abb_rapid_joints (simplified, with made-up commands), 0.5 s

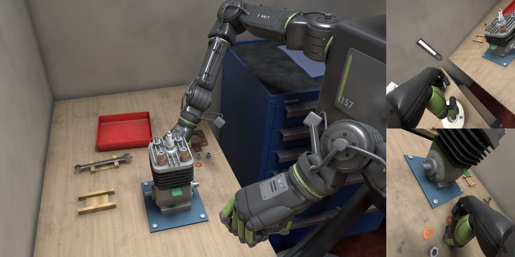R joints 85 75 -126 112 35 -23 51, 409 -325 -5, 0 -1 -100, 93 38 0, 18, tips 17 24 106, 17 70 107, 6 44 74, -10 40 66, -22 39 60. L joints 100 54 -93 128 68 -68 56, 435 135 233, 0 0 -100, -92 39 0, 18, tips 17 -23 106, 17 -70 108, 6 -44 74, -10 -40 66, -21 -39 60. Torso joints 430. Base. Camera 666 440 706, -31 -76 -57, -93 38 0
T_ROB_R: MoveAbsJ [85.3,75.5,-125.7,112.2,35.2,-22.6,50.6], v10, fine, tool0;
T_ROB_R: g_MoveTo 17.8;
T_ROB_R: Set_thumb [16.6,23.8,106.0];
T_ROB_R: Set_index [17.1,69.5,106.8];
T_ROB_R: Set_middle [6.2,43.6,74.2];
T_ROB_R: Set_ring [-9.8,40.3,66.0];
T_ROB_R: Set_little [-21.7,39.5,60.0];
T_ROB_L: MoveAbsJ [100.3,54.1,-93.2,127.6,67.6,-67.9,56.4], v10, fine, tool0;
T_ROB_L: g_MoveTo 18.3;
T_ROB_L: Set_thumb [17.0,-23.5,106.4];
T_ROB_L: Set_index [17.3,-69.7,107.5];
T_ROB_L: Set_middle [6.5,-43.8,74.1];
T_ROB_L: Set_ring [-9.7,-40.3,65.9];
T_ROB_L: Set_little [-20.9,-39.3,59.7];
Set_torso [430.1];
Set_base [0.0,0.0,0.0];

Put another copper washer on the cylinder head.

T_ROB_R: MoveAbsJ [85.1,75.3,-125.8,112.1,35.1,-22.7,50.7], v10, fine, tool0;
T_ROB_R: g_MoveTo 9.5;
T_ROB_R: Set_thumb [17.6,28.8,106.0];
T_ROB_R: Set_index [17.3,63.2,108.1];
T_ROB_R: Set_middle [6.0,43.6,74.8];
T_ROB_R: Set_ring [-10.7,40.3,66.0];
T_ROB_R: Set_little [-21.5,39.5,60.1];
T_ROB_L: g_MoveTo 18.5;
T_ROB_L: Set_thumb [17.2,-22.9,106.5];
T_ROB_L: Set_index [17.3,-69.8,107.5];
T_ROB_L: Set_middle [6.5,-43.9,73.6];
T_ROB_L: Set_little [-20.7,-39.3,59.7];
